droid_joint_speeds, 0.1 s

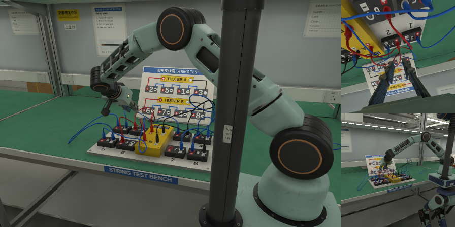R joints -79 47 -1 76 -58 56 107, 364 607 1006, 75 8 -65, -9 100 1, 28. Torso joints 352. Base. Camera -438 103 1357, 86 34 -37, 37 -93 -1

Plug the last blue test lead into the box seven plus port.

[0.51, -0.51, 0.21, 0.09, 0.60, 0.17, -0.66, 0.80, 0.000, 0.000, 0.000, 0.00]
